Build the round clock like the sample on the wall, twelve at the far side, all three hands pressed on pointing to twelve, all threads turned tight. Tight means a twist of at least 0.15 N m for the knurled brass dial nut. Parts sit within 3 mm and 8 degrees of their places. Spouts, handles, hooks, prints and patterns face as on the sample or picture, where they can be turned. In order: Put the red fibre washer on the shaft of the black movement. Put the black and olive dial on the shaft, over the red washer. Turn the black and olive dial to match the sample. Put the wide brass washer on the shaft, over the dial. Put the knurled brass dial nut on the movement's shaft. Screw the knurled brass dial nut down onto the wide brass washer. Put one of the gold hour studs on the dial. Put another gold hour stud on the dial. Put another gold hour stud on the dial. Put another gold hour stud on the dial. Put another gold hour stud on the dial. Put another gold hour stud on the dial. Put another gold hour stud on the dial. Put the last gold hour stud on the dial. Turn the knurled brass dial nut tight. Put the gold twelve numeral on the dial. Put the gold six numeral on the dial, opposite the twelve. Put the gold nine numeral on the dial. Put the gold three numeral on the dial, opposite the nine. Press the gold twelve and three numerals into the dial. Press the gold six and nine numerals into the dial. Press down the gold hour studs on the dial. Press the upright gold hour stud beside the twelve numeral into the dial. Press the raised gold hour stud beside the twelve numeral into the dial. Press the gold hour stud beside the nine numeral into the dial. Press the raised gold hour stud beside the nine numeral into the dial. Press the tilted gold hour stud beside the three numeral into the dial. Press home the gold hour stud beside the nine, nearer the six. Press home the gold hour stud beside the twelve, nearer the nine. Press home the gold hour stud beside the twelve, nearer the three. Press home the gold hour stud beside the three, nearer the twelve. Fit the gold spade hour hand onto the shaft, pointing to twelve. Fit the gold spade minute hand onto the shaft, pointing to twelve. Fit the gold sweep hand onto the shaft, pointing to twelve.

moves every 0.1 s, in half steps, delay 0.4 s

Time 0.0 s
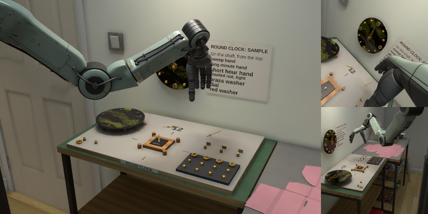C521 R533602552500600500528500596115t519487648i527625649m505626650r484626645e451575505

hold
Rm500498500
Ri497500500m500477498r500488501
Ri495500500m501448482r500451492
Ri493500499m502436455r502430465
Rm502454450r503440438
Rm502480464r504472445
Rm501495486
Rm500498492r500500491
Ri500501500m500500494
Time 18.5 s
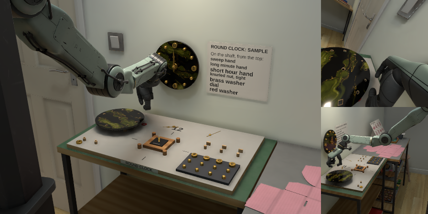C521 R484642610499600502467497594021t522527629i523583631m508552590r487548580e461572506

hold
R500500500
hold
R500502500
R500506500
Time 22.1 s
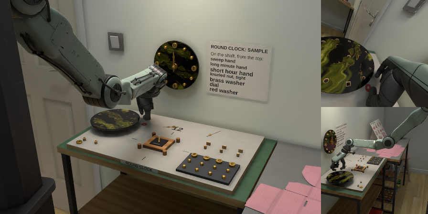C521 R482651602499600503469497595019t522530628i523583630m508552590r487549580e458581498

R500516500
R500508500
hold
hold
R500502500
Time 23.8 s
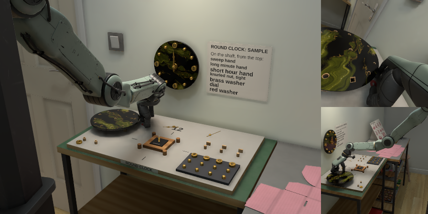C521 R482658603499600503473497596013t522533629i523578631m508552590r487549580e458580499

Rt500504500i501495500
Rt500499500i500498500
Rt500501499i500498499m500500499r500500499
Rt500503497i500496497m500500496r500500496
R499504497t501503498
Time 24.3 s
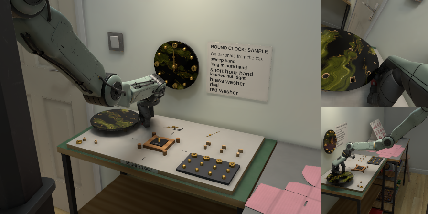C521 R482658603499600503473497596007t522536629i524573631m508552590r487549580e458580499

Rt501504498i501495498m500500496r500500496
R499498497t500503499m500500496r500500497
R499494497m500500496r500500497
R500486500m500500496r500500497
R500480500
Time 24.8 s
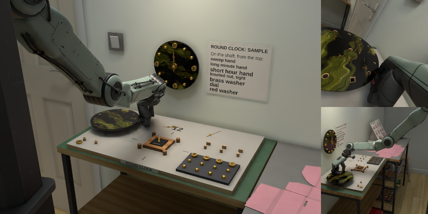C521 R482658603499600503473497596007t523537628i524573630m508553586r487549576e458580499

R502476501m500501498r500501498
R502474501
R503474502
R503476502
R502486501
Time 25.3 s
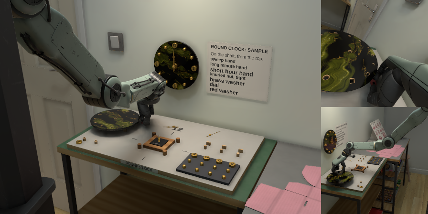C521 R482655602499600503473497596007t523536629i524572631m508553580r487549572e457581498

hold
R500500500
hold
R500496500
R501478498500496500500
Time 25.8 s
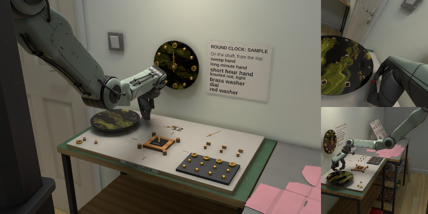C521 R483650602500600503473497596008t523536629i524572631m508554580r487550571e457582497

R502460492500492500500
R512458468500488500500
R521470436499482502500
R527484414499478502500
R531496407499478502500
R532502403499478502500
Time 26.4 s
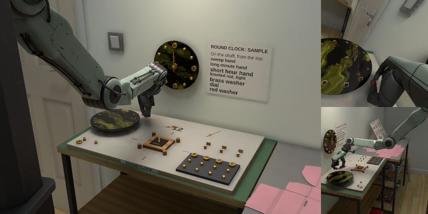C521 R483644601500600503469497595008t523536629i524572631m508554580r487550571e458583495

R532502403499476502500
R531502404497476501500
R531502407497478501500
R528504417497480501500
R522508432497484501500
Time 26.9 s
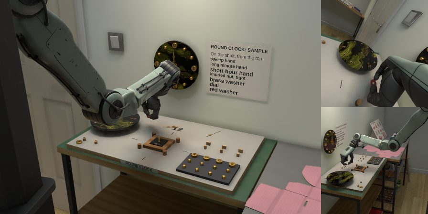C521 R491641577498600504451496587008t523536629i524572631m508554580r487550571e460590481

R515516458497488501500
R507520481
R501512494498498499500
hold
R500500500
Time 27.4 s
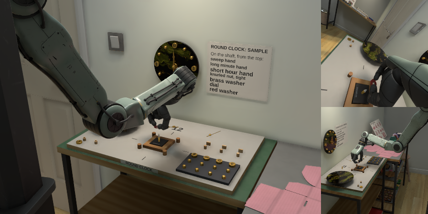C521 R499642555498600503435496576008t523536629i524572631m508554580r487550571e463593473

hold
R500502500
R500508500
R500516500
R500518500
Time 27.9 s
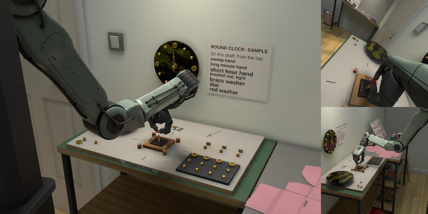C521 R499644554498600502435497576008t523536629i524572631m508554580r487550571e463593473

R500516500
R500512500
R499508502
R497506501
hold
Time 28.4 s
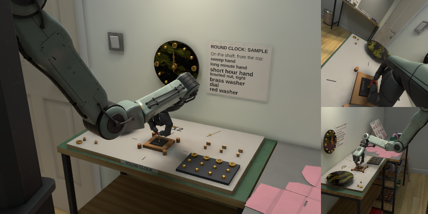C521 R499648554498600502435497576008t523536629i524572631m508554580r487550571e463593473

R499504497
R500502496
R502502497
R503502502
hold
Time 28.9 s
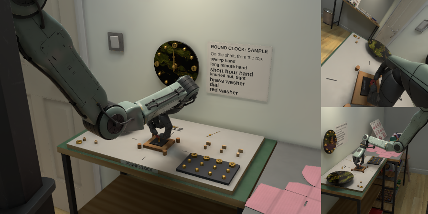C521 R499649554498600502435497576008t523536629i524572631m508554580r487550571e462593473

R498504503
R499504502
R498506499
R499510497
R500512500
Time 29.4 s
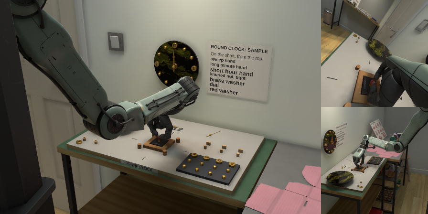C521 R499650554498600502435497576008t523536629i524572631m508554580r487550571e463593473

R500512500
R500512500
R500510500
R500506500
hold
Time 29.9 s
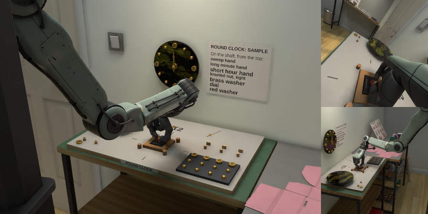C521 R499652554498600502435497576008t523536629i524572631m508554580r487550571e463593473

hold
hold
Rt499501500i500497499
Rt501500500i500499500
Rt500499500i500501500
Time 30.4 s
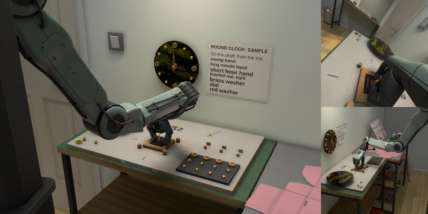C521 R499654554498600502435497576008t523536629i524572631m508554580r487550571e463593473

hold
Rt500498500i500502500
Rt500497500i500506500m500499503r500499503
Ri499506500m500499506r500499506
Rt499499500m500500507r500499506
Rt499501500m500500506r500500505
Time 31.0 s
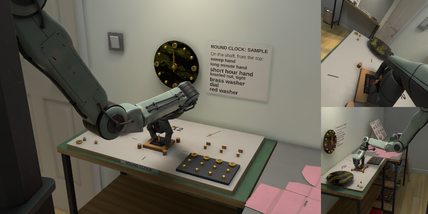C521 R499654554498600502435497576009t523535629i524573631m508554580r487550571e463593473

Rm500500504r500500503
R500498500
R500492500
R500480500m500500501
R500466500
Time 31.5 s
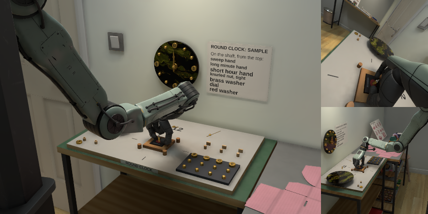C521 R499654554498600502435497576013t522533629i523579631m508553588r487549579e463593473

R500454500
R500446500
R500456500
R500478500
hold
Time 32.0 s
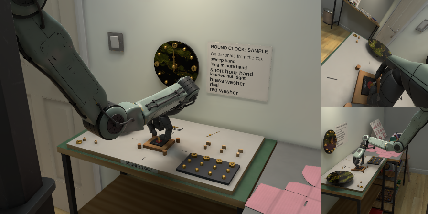C521 R499647554498600502435497576013t522534629i523579631m508552590r487549579e462593473

hold
hold
Rt500499501i499501502
Rt501492510i498510512
Rt501479518i497527518
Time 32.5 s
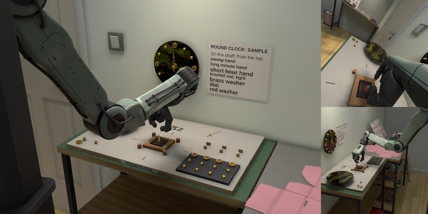C521 R499641554498600502435497576013t522534629i523579631m508552590r487549579e463593473

Rt501466518i498536514
Rt498464509i499531505
Ri500515500
Rt497488498i500507499
Rt498495498
Rt499497499
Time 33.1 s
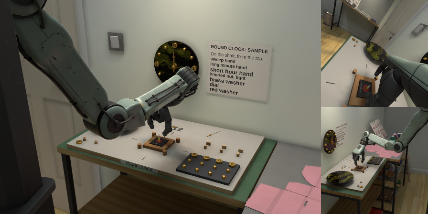C521 R499641554498600502435497576058t523506649i520613650m508552590r487549579e463593473

hold
Rt500502500i500499500
R497490501499496497500t500509502i500496501
R495476501500490493500t500512501i500493500
R479470508496484486500t500513501i500493500
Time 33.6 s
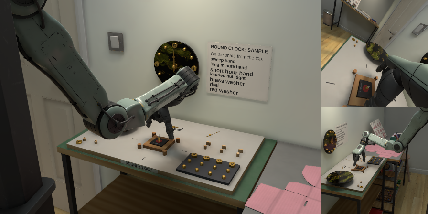C521 R499641554498600502435497576082t520487647i520623649m508552590r487549579e463593473

R458474517495478481500t500511500i500493499
R440484523495474476500t500510500i500493500
R432494525495472476500t500511500i500491500
R430500524495472476500t500511500i500490500
R432500525495472476500t500510500i500490500
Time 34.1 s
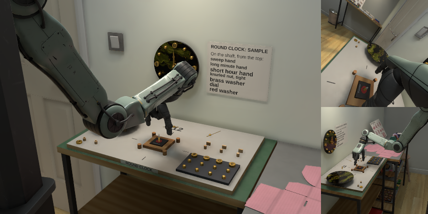C521 R495636556508600501426505567060t520502649i520611650m508552590r487549579e460593476

R434500526495472476500t500509500i500491500
R434502526494472478500t500509500i500490500
R433502523494472478500t500509500i500490500
R433500523495472476500t500509500i500489500
R433502523495472476500t500510500i501489500
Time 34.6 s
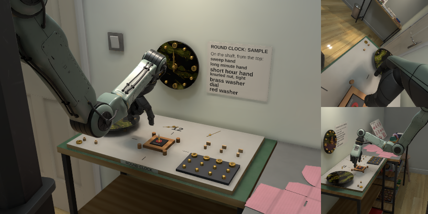C521 R477635563531595502415527545038t520518649i520597650m508552590r487549579e449595480

R433502523495472476500t500509500i500493500
R433502523497472477500t500503500i500494500
R433502523497472477500i500497499
R433502523495472476500t500504499i501493499m500500499r500500499
R433502523495472476500t500502500i500499500m499500500r500500501
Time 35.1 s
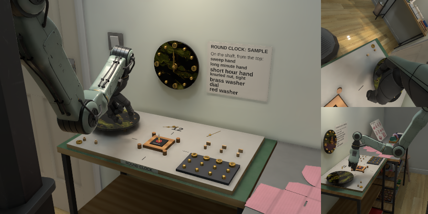C521 R461635569549587507414546523018t520530649i520582651m508552590r487549579e438594484

R435502524495472476500m500500501
R436502523495472476500m500500501r500500501
R434502522495472476500
R434502522497472477500
R439502520496474479500
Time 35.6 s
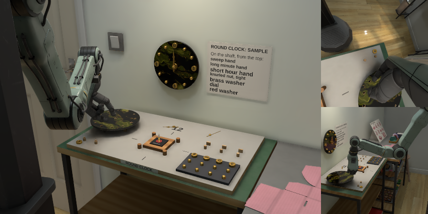C521 R444635576564574519424565498010t520535649i521576650m508552589r487549579e427593488

R450502517497478482500
R461504514498484487500
R474506508499492495500
R485504505499496497500
R495502501500498500500
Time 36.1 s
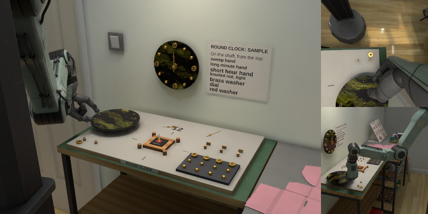C521 R426635583573559535445581477011t520534649i521577650m508552590r487549580e416590492

hold
hold
R502502501
R503520502
R505540503
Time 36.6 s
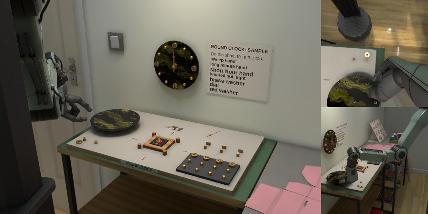C521 R422636585573557537449582474011t520534649i521577650m508552590r487549580e414589493

R506546501
R505540503
R505530503
R505520503
R511510504
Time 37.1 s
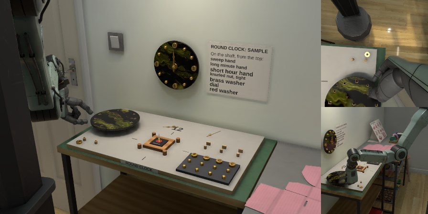C521 R423643585573557537449582474011t520534649i521577650m508552590r487549580e414589493

R517504507
R522500510
R523498511
R522500510
R517500507
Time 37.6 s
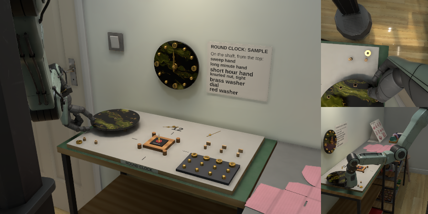C521 R425648586573557537449582474011t520534649i521577650m508552590r487549580e415589494

R511500504
R507500504
hold
hold
hold
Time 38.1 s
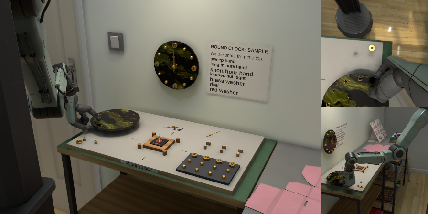C521 R430648589573557537449582474011t520534649i521577650m508552590r487549580e417588496

Rt500505500i501496500
Rt500506500i501494500
Rt500506500i501494500
Rt500506500i500499500
Rt500506500
Rt500503499i500495499m500500499
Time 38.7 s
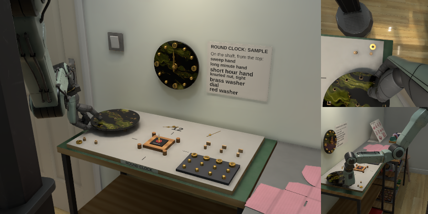C521 R431648589573557537449582474006t520538649i521575651m508552590r487549580e417588496

Rt500505498i501489497m500500497r500500497
Rt501508497i502485496m500499496r500500496
Rt501510496i502489496m500500496
Rt501512496i501491497m500500496r500500496
R500500500501500498500i501493498m500500496
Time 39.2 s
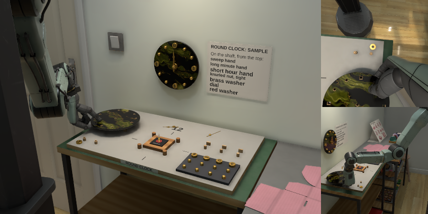C521 R431648589573557537449582474002t520541649i521572650m508552589r487549579e417588496

R500498500504500493500t501511497m500500496r500500497
R498496499505500487500t501511497m500500496r500501497
R498496499508500482500
R497496498511500477500m500500496r500501497
R497494498512500475500
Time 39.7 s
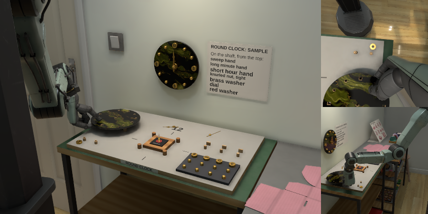C521 R431648589576553539453585476000t520543648i522568649m508552582r487549573e416588495

R498492499512502475500t501507498i501492498m500501497r500501497
R498494499512504475500
R497494501512506475500
R497494501511508477500t501507498i502491497m500501499r499501499
R497496501510508478500
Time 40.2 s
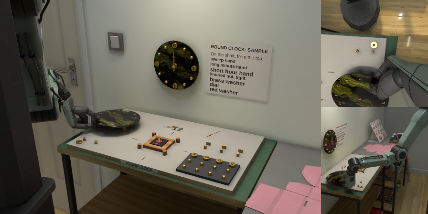C521 R431646589585533542471594485000t520546648i522568650m508553577r487550569e412589492

R497496501509506480500
R497496501507504483500
R500498500503502490500
R500498500503502495500
R500498500501500498500
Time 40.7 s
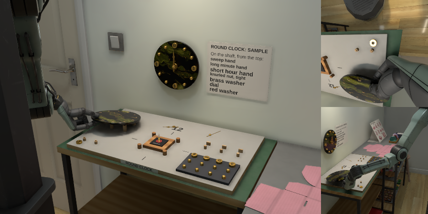C521 R431643589592509538492600496000t520546648i522567650m508554576r486552567e407587495

hold
hold
hold
Rt502517494i502483493m500499502r501500501
R500498500t504530487i505470486r501499502
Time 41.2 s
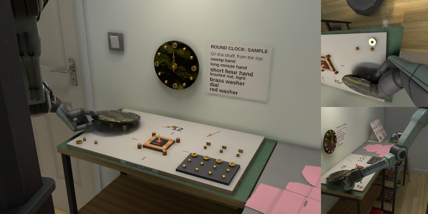C521 R431643589593504538497600499000t520545648i523567650m508554576r486552567e405585496

R500494500501504498500t505536482i507464480m500500501r500500501
R500486500502506497500m500500499
R500476500502508492500t506536482r500501499
R504470498503512490500i507464480m500500499
R514470492503512490500r500500499
R526476483501508494500
R534484474502506497500
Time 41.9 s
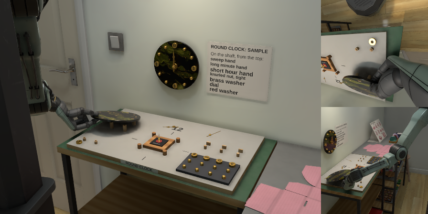C521 R431640589594501534499600499000t519547647i522566649m508554577r486552568e404584498

R538488471502504497500
R540492472501504494500
R538494471501504494500
R537494473500504496500
R536494475502504497500
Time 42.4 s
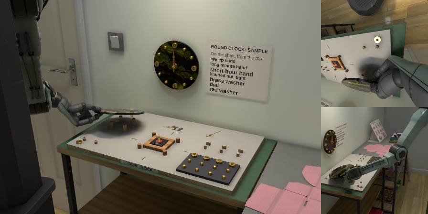C521 R437635585596497527503600501000t518547647i522566649m508554576r486552567e408587494

R532494477502504497500t509536482
R527496478500504496500
R520496486
R512498491
hold
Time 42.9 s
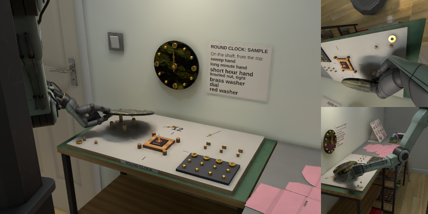C521 R447633578597495524505600501000t518547647i522566649m508554576r486552567e413593486

hold
hold
hold
R510500492505504499500
R521500480510508499500
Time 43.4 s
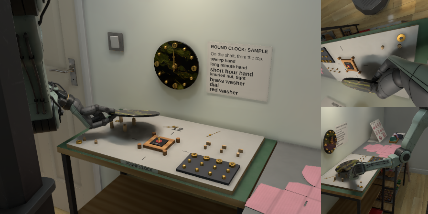C521 R451633575597494523506600501000t519547647i523566649m508554576r486552567e414594484

R533502471513512498500
R540502463514514499500
R544502461516516500500
R544504461518518501500
R546502462519518499500t510536482i507465481
